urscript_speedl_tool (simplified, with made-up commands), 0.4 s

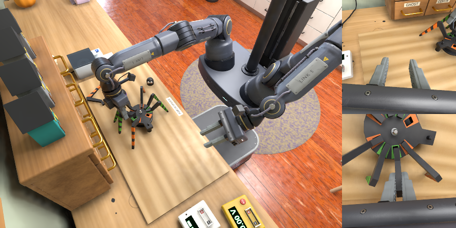R -189 725 502, 17 97 -17, 68 -24 -69, 9. L 120 633 346, -81 57 -16, -19 0 98, 36. Base. Camera 821, 0 82 58, 100 0 0

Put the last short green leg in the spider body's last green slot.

right: speedl(in_tool([0.000, -0.001, 0.007, 0.00, 0.00, 0.00]), a=5)
right: rq_move(255)
left: speedl(in_tool([0.000, 0.000, 0.000, 0.00, 0.00, 0.00]), a=5)
left: rq_move(171)
set_base([0.000, 0.000, 0.000])
